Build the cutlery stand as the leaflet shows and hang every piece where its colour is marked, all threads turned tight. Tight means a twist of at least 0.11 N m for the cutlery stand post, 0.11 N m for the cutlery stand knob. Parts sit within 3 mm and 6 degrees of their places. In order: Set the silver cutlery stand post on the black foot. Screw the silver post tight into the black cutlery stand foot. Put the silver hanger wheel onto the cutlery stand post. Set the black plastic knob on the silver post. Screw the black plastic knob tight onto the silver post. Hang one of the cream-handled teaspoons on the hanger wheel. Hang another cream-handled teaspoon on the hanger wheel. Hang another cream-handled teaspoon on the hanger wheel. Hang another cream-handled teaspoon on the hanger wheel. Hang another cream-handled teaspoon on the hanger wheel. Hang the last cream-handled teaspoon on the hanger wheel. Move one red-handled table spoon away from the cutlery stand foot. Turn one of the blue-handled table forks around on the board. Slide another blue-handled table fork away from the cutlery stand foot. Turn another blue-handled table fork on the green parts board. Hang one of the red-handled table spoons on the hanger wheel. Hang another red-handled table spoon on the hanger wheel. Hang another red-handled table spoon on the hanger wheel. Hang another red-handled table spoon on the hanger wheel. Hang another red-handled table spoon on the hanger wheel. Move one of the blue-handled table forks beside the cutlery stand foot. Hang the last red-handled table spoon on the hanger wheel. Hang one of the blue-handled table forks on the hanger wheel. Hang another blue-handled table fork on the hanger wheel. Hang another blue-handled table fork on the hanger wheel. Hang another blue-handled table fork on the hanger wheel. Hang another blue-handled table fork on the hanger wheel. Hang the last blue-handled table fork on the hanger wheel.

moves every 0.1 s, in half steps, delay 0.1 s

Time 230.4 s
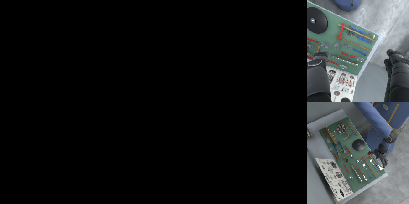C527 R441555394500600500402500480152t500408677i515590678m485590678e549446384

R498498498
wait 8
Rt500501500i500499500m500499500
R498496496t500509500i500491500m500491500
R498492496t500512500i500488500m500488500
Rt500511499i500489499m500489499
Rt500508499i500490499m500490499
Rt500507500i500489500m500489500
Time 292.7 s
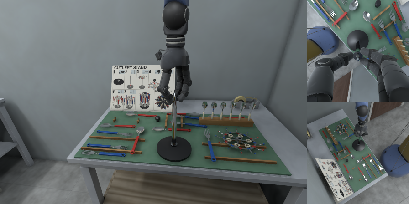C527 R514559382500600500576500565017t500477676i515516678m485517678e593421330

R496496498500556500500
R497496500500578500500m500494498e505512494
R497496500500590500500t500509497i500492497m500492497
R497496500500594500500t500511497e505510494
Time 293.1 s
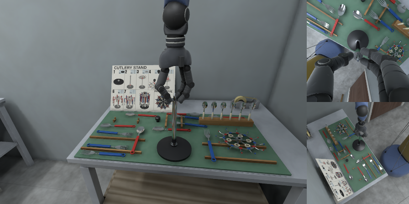C527 R514559382500600500597500526017t500477676i515516678m485517678e593423329

R497496500502596499500t500511496i500491497m500491497
R496496501502596499500
R497496500500596500500e507514492
R498496501500596500500
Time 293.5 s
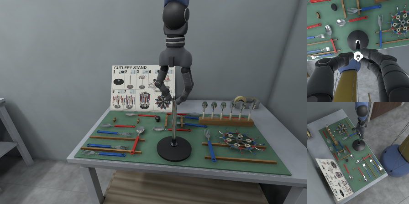C527 R514559382500600500589500455016t500478676i515516678m485518678e594426329

R498496501502594499500
R498496501502596499500e504512495
R498498501500596500500
R498496501500596500500
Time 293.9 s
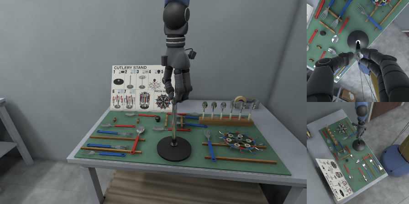C527 R515559382500600500537500407016t500478676i515516678m485518678e595428328

R500496500500596500500e507512490
R500498500502596499500
R499496498502596499500
R499496498500596500500e504508495
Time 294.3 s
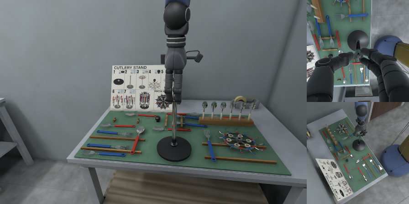C527 R515559382500600500466500406016t500478676i515516678m485518678e596431327

R499498498500596500500
R498498501502596499500
R499498498502596499500
R500496497500596500500
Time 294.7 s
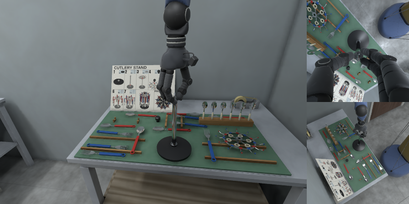C527 R515559382500600500412500452016t500478676i515516678m485518678e596433326

R500498497500596500500
R499498498500596500500
R498498497502596499500
R498498497502596499500
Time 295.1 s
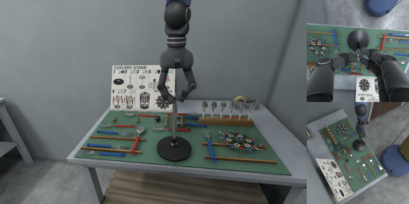C527 R515559382500600500403500523016t500478676i515516678m485518678e597437324

R498498497500596500500
R499498498500596500500e501490502
R498498497500596500500
R496496498500596500500e503500498
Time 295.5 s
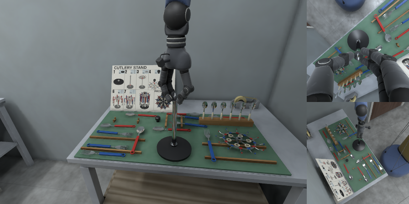C527 R515559382500600500442500582016t500478676i515516678m485518678e598438324

R498498497500596500500
R499498498500592500500
R499498498500580500500e502508496
R499498498500560497500
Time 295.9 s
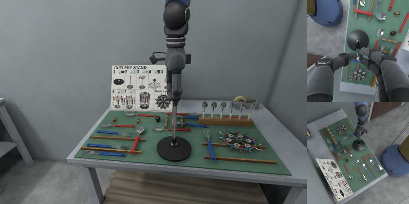C527 R514559382499600500509500600016t500478676i515516678m485517678e598440324

R498498497500532497500
R498498497500510500500
hold
Rt500509497i500490496m500490496
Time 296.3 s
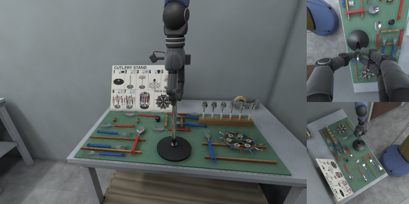C527 R514559382500600500530500595016t500478676i515516678m485517678e597440324

Rt500506499i500494498m500494498
Rt500501500i500498500m500499500
Rt500499500i500501500m500501500
Rt500498499i500503500m500503500
Rt500497500i500504500m500503500
Rt500498500i500503500
R499496498t500499500m500502500
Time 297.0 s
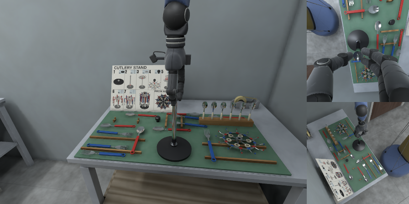C527 R514559382500600500529500596022t500475676i515519678m485520678e598440324

Rt500502500
R498496497500492500500
R498498497500470500500
R499498498500444500500
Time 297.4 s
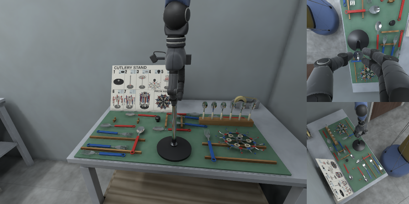C527 R515559382500600500524500597023t500476676i515521679m485522678e598440324

R499496498500422500500e500494500
R499496498500410500500
R499496498500406500500e503490498
R499498498500406500500
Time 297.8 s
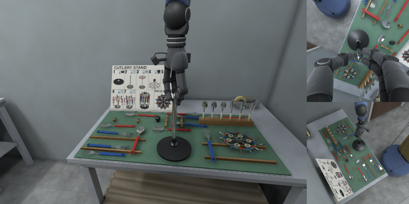C527 R515559382500600500465500594023t500476676i515521679m485522678e598439324

R499498498500406500500
R500498500500406500500i500498499e498488501
R498496501500404500500
R498496501500404500500
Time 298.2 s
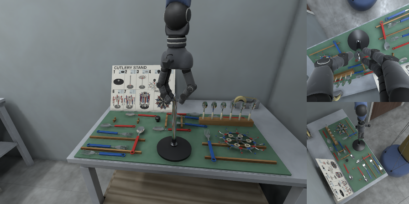C527 R515559382500600500412500548023t500476676i515522679m485522678e597436324

R497498500500406500500i500497499e500494500
R497496500500406500500
R497496500500406500500
R499498498500404500500i500497499e498490501
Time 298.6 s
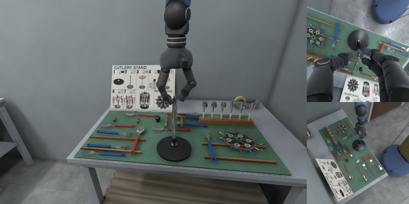C527 R515559382500600500402500478023t500476676i515521678m485522678e597434325

R497498500500404500500
R496496501502406499500
R497498500500406500500
R497496500500406500500e498488501
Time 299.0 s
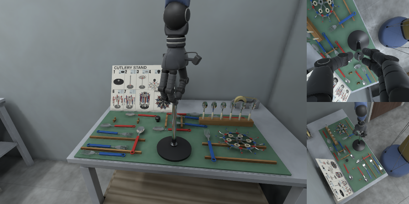C527 R515559383500600500441500420022t500476676i515520678m485522678e596432326

R496496498500404500500
R494496499500404500500
R496498498500406500500i500498500e498490501
R496498498500406500500
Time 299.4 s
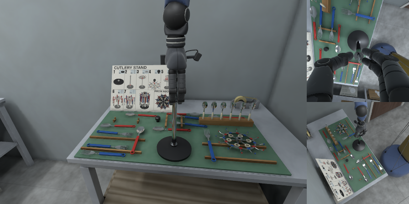C527 R515559383500600500509500400022t500476676i515520678m485522678e595430327

R496496498500404500500i500500501
R496496498500404500500i500501500e500494497
R495496496500406500500
R496496495500404500500i500501500e497486502
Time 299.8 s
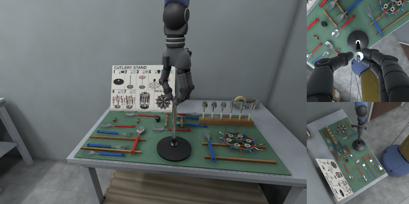C527 R514559383500600500573500431022t500476676i515519678m485522678e594427328

R498496497500406500500
R496498498500406500500
R496500495500406500500
R498496497500416500500e500490497
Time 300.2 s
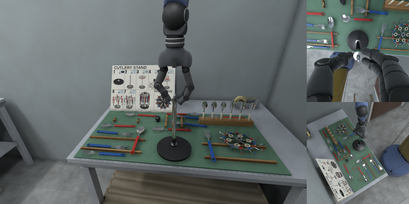C527 R514559382500600500600500496022t500476676i515520678m485522678e594425329

R499496496500428500500t500500501i500499500m500498500
R499496498500452500500t500504501i500495500m500494500
Rt500499500
Ri500495500m500494500
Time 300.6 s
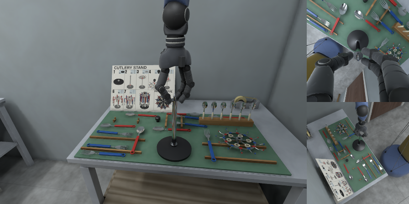C527 R514559382500600500592500540020t500476677i515518678m485519679e593423329

R499498498500500500500t500505498i500498499m500498499
Rt500511497i500496498m500496498
R496498498t500515496i500493497m500493497
Ri500492497m500492497
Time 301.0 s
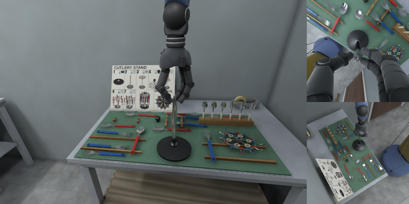C527 R514559382500600500592500540018t500477676i515517678m485518678e593423329

Ri500491497
Rm500491497
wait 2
R499498498500516500500
R497498500500540500500
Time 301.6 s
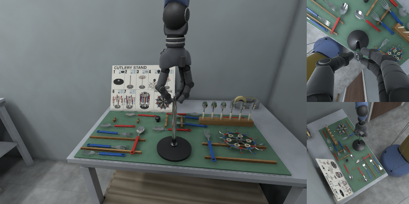C527 R514559382500600500592500539017t500478677i515517678m485518678e593423329

R497498500500566500500e500506500
R497498500502586499500
R497498500502596499500
R497498500500596500500
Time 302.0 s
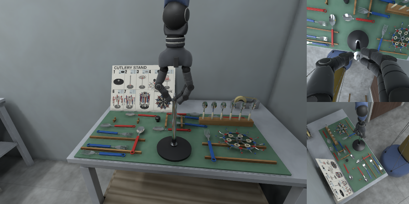C527 R514559382500600500599500486016t500478677i515517678m485518678e594424329

R500498500500596500500e502510496
R498498501500598500500
R498498501500598500500
R500498500502598499500
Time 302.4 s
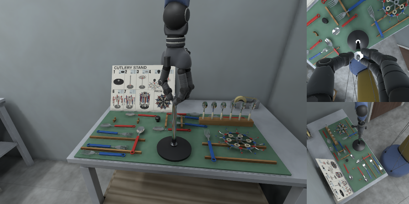C527 R514559382499600500564500423016t500479677i515517678m485518678e595427328

R500498500500598497500e502512499
R500498500499598498500
R498498501500598500500
R499498498502596499500e507514490
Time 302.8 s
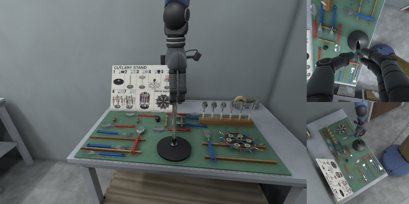C527 R515559383500600500496500400016t500479676i515517678m485519679e595430327

R500498497502594499500i500490496m500489496
R499498498500594500500e504508495
R500498500500594500500
R499498498500594500500
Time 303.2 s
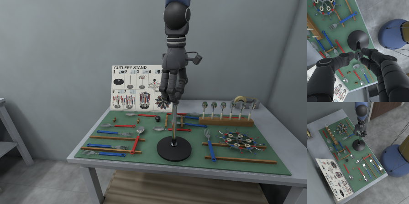C527 R515559382500600500431500427016t500479676i515517678m485519679e596432326

R499498496500594500500
R500498497502594499500
R499498498502582499500e500504497
R499498498500568500500
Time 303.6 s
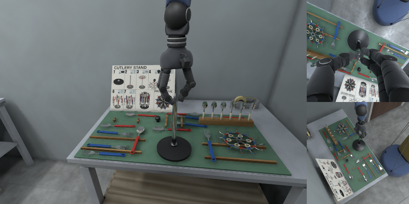C527 R515559382500600500401500488016t500479676i515518678m485519679e597435325

R497498500500544500500
hold
hold
R500498500500506500500
